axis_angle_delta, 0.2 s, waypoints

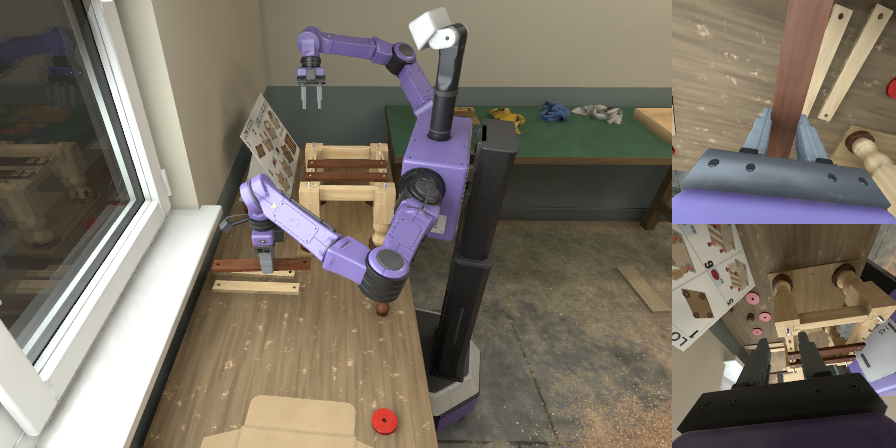R 491 -166 342, -13 41 -90, -95 -31 0, 40. L 413 433 158, 0 1 -100, 32 -95 -1, 35. Base. Camera 14 1183 897, 22 -77 -60, -96 -28 0

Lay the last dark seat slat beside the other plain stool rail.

right position: 0.0 0.0 0.0; rotation: 0.82 -0.55 -0.16 0.1
left position: -0.7 -6.2 3.5; rotation: -0.64 0.75 -0.18 0.4; gripper: 2.0
base: 0.0 0.0 0.0
